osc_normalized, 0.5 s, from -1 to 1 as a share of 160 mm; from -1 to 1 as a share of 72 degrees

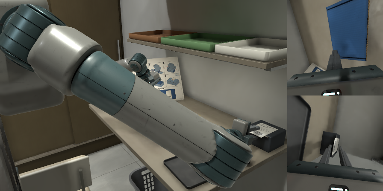R 821 -232 83, 95 19 -26, 25 5 97, 32. L 616 189 115, 42 3 -91, -91 -6 -42, 0. Base. Camera 41 -753 581, 43 83 -35, 88 -48 -5

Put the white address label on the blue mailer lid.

[0.002, 0.002, 0.000, 0.000, 0.000, 0.000, 1.00, 0.000, 0.000, 0.000, 0.000, 0.000, 0.000, 1.00, 0.000, 0.000, 0.000]
